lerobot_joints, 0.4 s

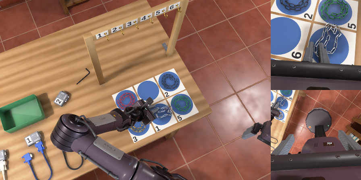R joints 156 8 -117 82 83 115 -38, 306 33 1366, 0 0 -100, 0 -100 0, 110. L joints 11 102 -66 118 7 -1 -106, 394 379 839, 61 -28 -74, -42 -91 0, 12. Torso joints 740. Camera 43 288 2063, 30 17 -94, 51 -86 1
{"right_j1.pos": 155.9, "right_j2.pos": 8.0, "right_j3.pos": -117.4, "right_j4.pos": 81.8, "right_j5.pos": 82.6, "right_j6.pos": 115.1, "right_j7.pos": -38.3, "right_grip.pos": 100, "left_j1.pos": 10.6, "left_j2.pos": 101.9, "left_j3.pos": -66.4, "left_j4.pos": 118.0, "left_j5.pos": 6.9, "left_j6.pos": -1.2, "left_j7.pos": -106.4, "left_grip.pos": 11, "t1.pos": 739.9}

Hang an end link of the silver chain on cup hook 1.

{"right_j1.pos": 155.8, "right_j2.pos": 7.9, "right_j3.pos": -117.4, "right_j4.pos": 81.6, "right_j5.pos": 82.6, "right_j6.pos": 115.1, "right_j7.pos": -38.4, "right_grip.pos": 100, "left_j1.pos": 10.3, "left_j2.pos": 101.0, "left_j3.pos": -66.5, "left_j4.pos": 117.2, "left_j5.pos": 7.1, "left_j6.pos": -1.2, "left_j7.pos": -106.8, "left_grip.pos": 11, "t1.pos": 739.9}
